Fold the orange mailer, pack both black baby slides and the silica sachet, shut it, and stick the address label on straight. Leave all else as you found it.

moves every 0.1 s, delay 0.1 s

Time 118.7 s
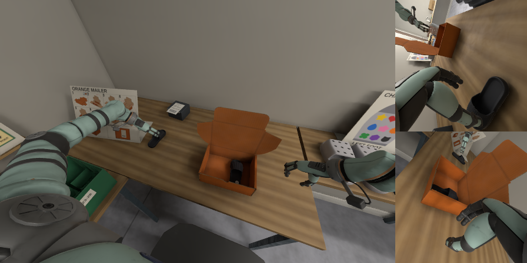C546 R584614302500600500433500574036t513515604i518563605m503564605e618514243 L432630378515593535408500540069t513502605i518420606m503420605e393569306

L501500501t500503500i500497500m500496500
L501509504500501500500
L502519507500502500500m500497500e519520510
L502523507500502500500e523522511
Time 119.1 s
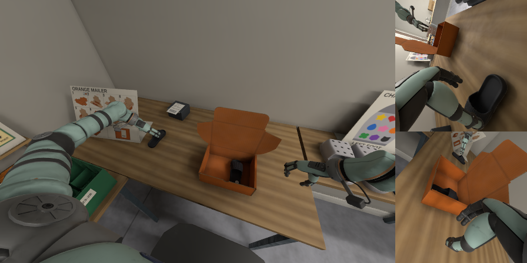C546 R584614302500600500433500574036t513515604i518563605m503564605e618514243 L432633379516593534409500541075t513504605i518417606m503417605e395571307

L502522505
L501520502500501501500
L500517500e517513505
L501509499e510510501
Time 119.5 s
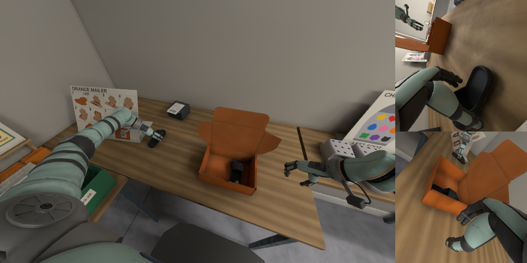C546 R584614302500600500433500574036t513515604i518563605m503564605e618514243 L432644381516593533410501543075t513505605i518417606m503416605e404578311

hold
hold
hold
hold
L500498499
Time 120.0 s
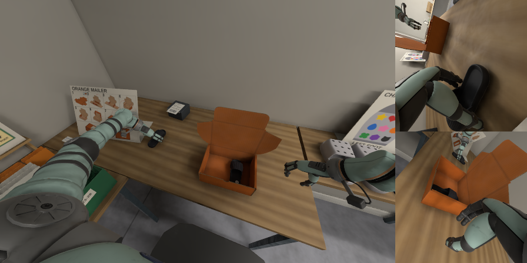C546 R584614302500600500433500574036t513515604i518563605m503564605e618514243 L432645381516593534410500543075t513505605i518417606m503416605e406581311

Lt500496500i500504500m500505500
hold
Lm500505500
Lt500497500i500503500m500505500
Lt500497500m500505500
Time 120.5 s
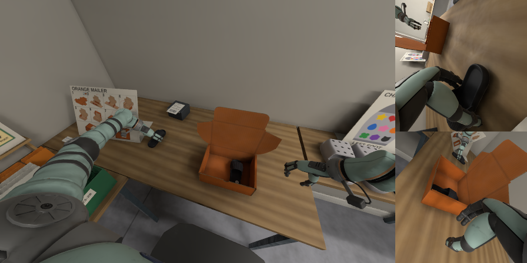C546 R584614302500600500433500574036t513515604i518563605m503564605e618514243 L432645382516593534410500543067t513501605i518421606m503421605e406581311

Lt500497500i500503500m500505500
Lt500497500m500505500
Lt500497500i500502500m500505500
Lt500497500i500503500m500505500
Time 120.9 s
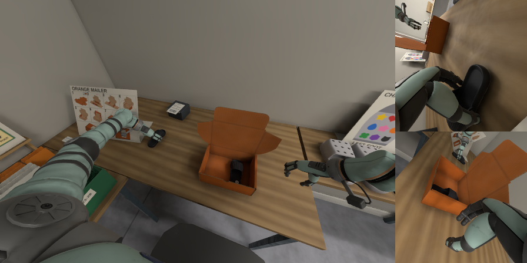C546 R584614302500600500433500574036t513515604i518563605m503564605e618514243 L432645382516593534410500543060t513497605i518424606m503427605e406581311

Lt500497500m500505500
Lt500497500i500503500m500505500
Lt500502500m500501500
Li500503500
